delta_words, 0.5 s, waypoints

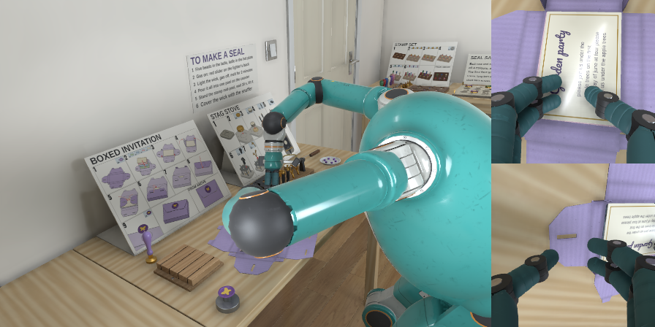R 48 547 1055, -7 95 -32, -18 -33 -93, 29, tips 0 -24 146, 12 23 146, -12 23 147. L -4 581 880, 4 82 57, 97 11 -23, 24, tips 0 21 145, 12 -20 146, -12 -20 146. Base. Camera 607, -3 37 93, 100 7 0

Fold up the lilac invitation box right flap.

R right 1 down 35 away 2 cw 4 open 1t500499500i500500500m500500500 L right 3 down 15 near 3 tipnear 1 tipright 2 open 1t500500500i500500500m500499503 B500500500
